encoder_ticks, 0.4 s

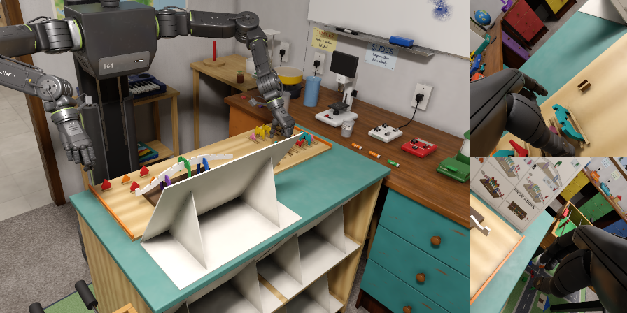R joints 109 71 -121 113 61 -51 54, 518 -312 178, 0 0 -100, 100 1 0, 19, tips 13 24 105, 20 55 105, 5 55 105, -9 34 55, -19 34 49. L joints 94 56 -123 87 61 -32 53, 593 348 73, 0 0 -100, -100 0 0, 52, tips 12 5 105, 12 -83 105, 5 -37 62, -8 -34 55, -18 -33 50. Torso joints 734. Base. Camera 1406 -574 721, -65 57 -51, 64 77 4
3289,2858,677,3339,2740,1473,2666,19,13,24,105,20,55,105,5,55,105,-9,34,55,-19,34,49,3115,2689,649,3034,2739,1688,2653,52,12,5,105,12,-83,105,5,-37,62,-8,-34,55,-18,-33,50,734,0,0,2048

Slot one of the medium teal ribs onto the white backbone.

3289,2858,677,3339,2740,1473,2666,19,13,24,105,20,55,105,5,55,105,-9,34,55,-18,34,49,3075,2674,654,3007,2712,1717,2670,32,12,-8,105,12,-71,105,5,-37,62,-8,-34,55,-18,-33,49,734,0,0,2048
